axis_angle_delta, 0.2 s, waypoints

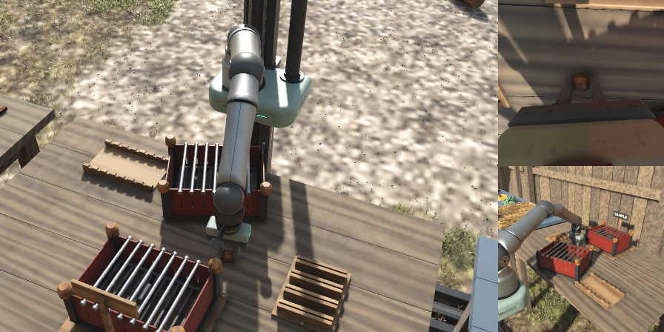R 686 232 19, 0 0 -100, 13 -99 0, 31. Base. Camera 1508 587 1189, -69 -26 -68, -38 93 3

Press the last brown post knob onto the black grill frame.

position: 0.0 0.0 1.2; rotation: -0.17 0.69 -0.70 0.1; gripper: 0.0
base: 0.0 0.0 0.0
